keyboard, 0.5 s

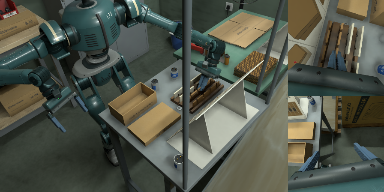R -356 709 649, 42 86 -28, -57 1 -82, 110. L 192 838 913, -36 87 -33, -68 0 74, 5. Base. Camera 890, -7 69 72, 99 11 0

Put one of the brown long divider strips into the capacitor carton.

L> a28 r74 s7 x5
